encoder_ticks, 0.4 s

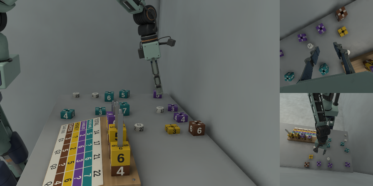R joints 31 50 39 90 -48 43 44, 640 -60 944, 23 -5 -97, -26 -97 -1, 58. Torso joints 416. Base. Camera 308 -993 1197, 25 93 -27, 97 -25 4
2400,2613,2493,3077,1501,2533,2544,58,416,0,0,2048

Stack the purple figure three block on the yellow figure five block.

2241,2746,2455,2851,1511,2615,2583,58,416,0,0,2048
